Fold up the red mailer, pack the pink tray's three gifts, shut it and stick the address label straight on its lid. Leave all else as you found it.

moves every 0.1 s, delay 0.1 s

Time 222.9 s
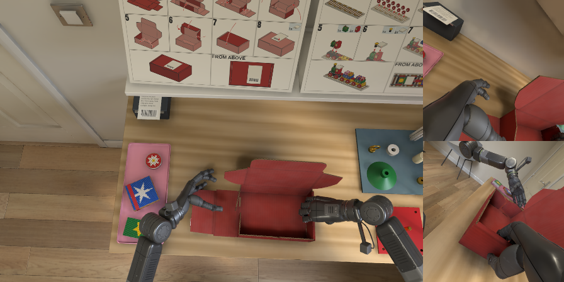C571 R578787284487599502401486511003t516541621i522558624m505560624r488561621l473563609e641742214 L501774302593537507516478404095t515505624i521380616m504408625r488381614l473399604e439776202

L501489488514513506500t500501500m500505500
L501490488514514505500
L500491488513515505500t500507498i500504502m500501500l499502501
L501491488512516505500t500494502i500513506m500505500r500501501
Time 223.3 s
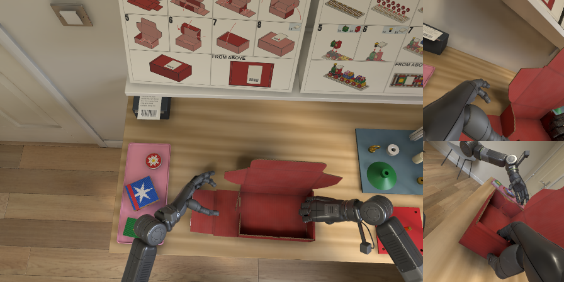C571 R578787284487599502402486511003t516541621i522558624m505560624r488561621l473563609e641742214 L501770297590544499500497400092t515504624i521380616m504415625r488381614l473397603e437774202

L501491488512516504500t500496500i500506504m500501500r500505503l499504502
L501491488513516504500t500497500i500508505r500510506l500506503
L500492488513515504500t500500499i500508505r500512507l500507503
L501491488513515504500t500496500i500511505r500511505l500505502
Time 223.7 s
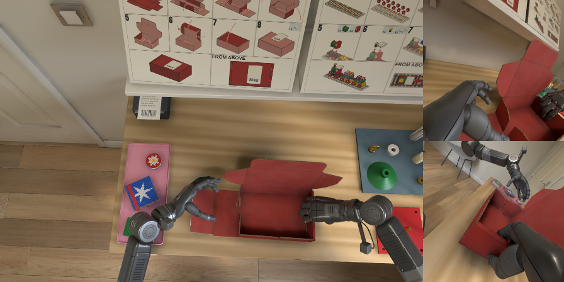C571 R578787284487599502402486511003t516541621i522558624m505560624r488561621l473563609e641742214 L501768293586549489481511402084t515501625i521388621m504416625r488385617l473405607e437773203

L501491487512515505500t500489500i500512503r500511502l500505501
L502491487512515505500t500494500i500510501r500511500l500504501
L502492487513514506500t500495500i500511500r500512500
L503492489513511507500t500496500i500510499r500512500
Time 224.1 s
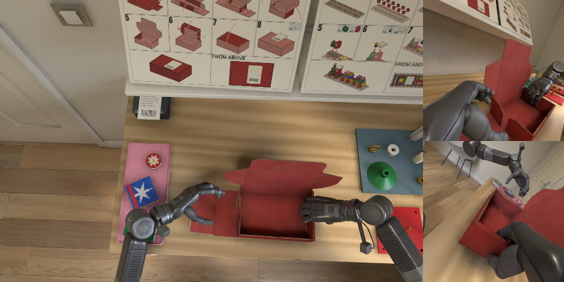C571 R578787284487599502402486511003t516541621i522558624m505560624r488561621l473563609e641742214 L501765288580557481461525411070t515494624i521403626m504416625r488400621l473412609e436772205

L506493490513507510500t500497500i500503500r500511500
L517495493510498512500t501484500i500504501m500504500
L529497495506491513500t500499500i500503500m500500501r500501500
R501505499 L538498496502486512500t500495500i500505500m500501500r500501500
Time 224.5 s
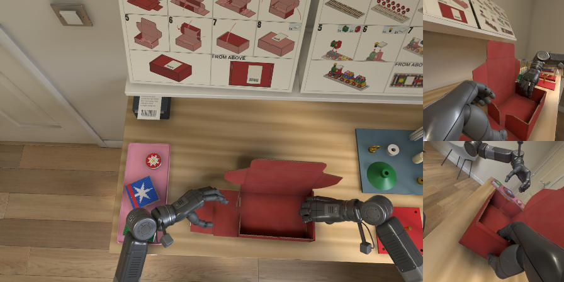C571 R578787284487599502401486511003t516541621i522558624m505560624r488561621l473563609e641742214 L503763285570569485450533420060t515489624i521411626m504416625r488414621l473413610e435770206

L542498496501484512500t500506500m500498500
L545498497500484512500t500504500
L547497497500484512500
L550497498499483511500
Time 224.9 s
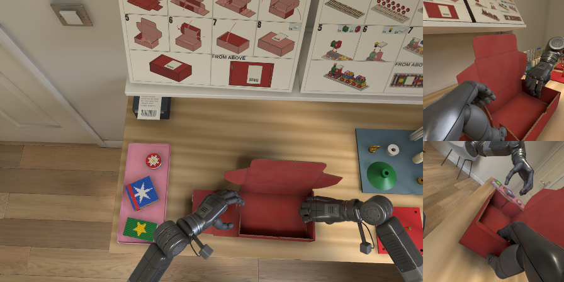C571 R578787284486599502401486511003t516541620i522558624m505560624r488561621l473563609e641742214 L518763284560580499461527412057t515489624i521415626m504416625r488415621l473413610e437770210

L553497497499483511500
L557498495499484510500
L559498491499486510500
L556500483500489508500
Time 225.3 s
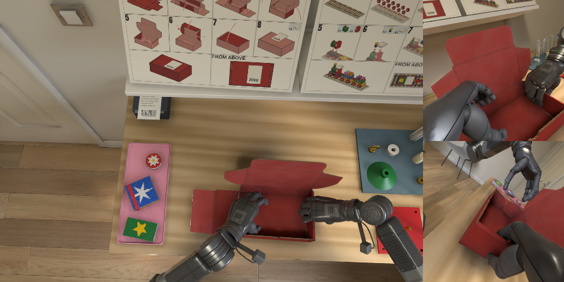C571 R578787284486599502402486511003t516541620i522558624m505560624r488561621l473563609e641742214 L541763282545589509480521404059t515490624i521415626m504416625r488415621l473413610e462773224

L553501476500492506500
L551504469499493505500e544494513
L549505466499493504500e536485518
L544511466500494504500e534489512
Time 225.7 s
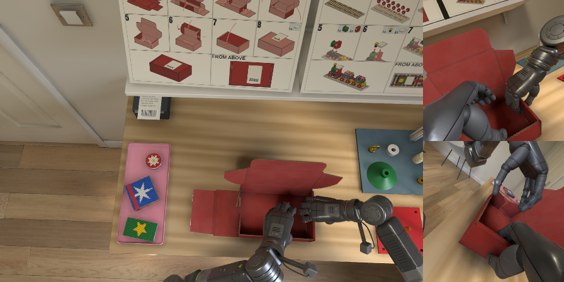C571 R578787284486599502402486510003t516541620i522559624m505560624r488561621l473563609e641742214 L559764275537592513488519402059t515490624i521415626m504416625r488415621l473413610e477773228

L539517468499495503500e535500500
L525523478499497502500
L510525490
L500521498
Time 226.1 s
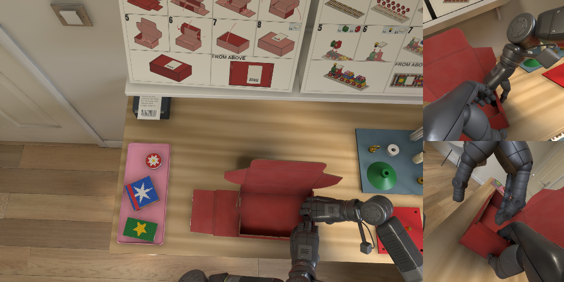C571 R578787284486599502402486510003t516541620i522559624m505560624r488561621l473563609e641742214 L574770263532594515495518402059t515490624i521415626m504416625r488415621l473413610e489771229

L497515499
L495512498
L493512498i498503500
Ri498483493m500493497 L493510498i497504500
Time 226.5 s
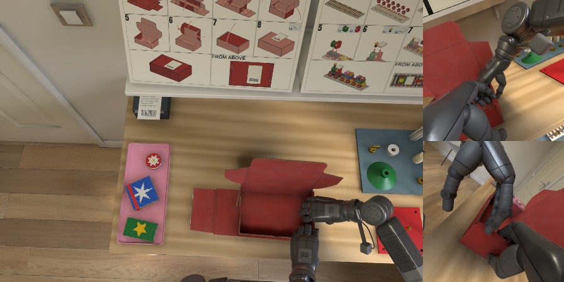C571 R578787284486599502402486511003t516541620i522559624m505560624r488561621l473563609e641742214 L574775262533593516494519402061t515490624i523412625m504416625r488415621l473413610e488774227

L494510500i497507500
Li496509500
Li495510500
Li494511500
